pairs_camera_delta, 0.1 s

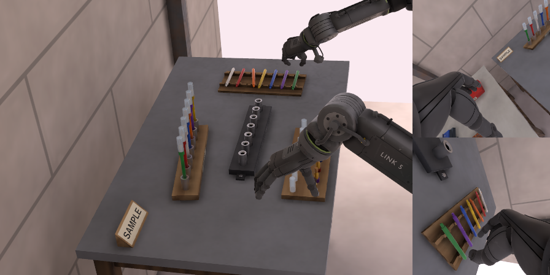R 277 -233 2155, 20 44 88, -96 -7 25, 16, tips 13 19 105, 13 58 105, 5 37 62, -9 34 56, -18 33 50. L 152 98 1283, 9 82 56, 97 5 -23, 81, tips 13 10 103, 18 -89 104, 3 -90 105, -11 -90 102, -24 -88 86. Base. Camera 1929, -9 -82 -56

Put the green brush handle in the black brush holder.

R: position x=+3 y=+21 z=+14 rotation rx=+0.1 ry=-0.1 rz=+0.0 grip=-5 thumb thumb_x=+0 thumb_y=+3 thumb_z=+0 index index_x=+0 index_y=-3 index_z=+0 middle middle_x=+0 middle_y=+0 middle_z=+1 ring ring_x=+0 ring_y=+0 ring_z=+0 little little_x=+0 little_y=+0 little_z=+0 | L: position x=+0 y=+0 z=+0
